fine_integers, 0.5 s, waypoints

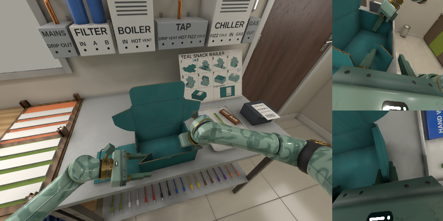R 486 -197 810, 43 0 -90, 2 -100 1, 9. L 414 -4 833, 0 -95 -31, -100 0 0, 62. Base. Head -14 42. Camera 174 -20 1314, 72 -18 -67, -24 -97 0
48580,-19721,80954,30605,343,6900,900,41353,-436,83267,14416,-14371,10367,6202,0,0,0,-2426,7346

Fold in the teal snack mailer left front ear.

48558,-19688,80536,30518,317,7114,0,41241,-622,83269,14425,-14376,10376,2206,-3,-1,-3,-2422,7345
